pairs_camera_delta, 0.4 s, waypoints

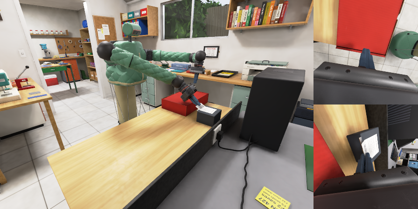R 272 0 938, 60 76 -24, 44 -57 -69, 2. L 323 -191 1203, -15 96 23, -72 -26 64, 0. Base. Camera 468, -2 -92 -39

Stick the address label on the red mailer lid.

R: position x=-4 y=-14 z=-2 rotation rx=+0.5 ry=-0.3 rz=+0.6 grip=-2 | L: position x=-1 y=-1 z=+0 | base forward=+0 left=+0 turn_left=+0.0
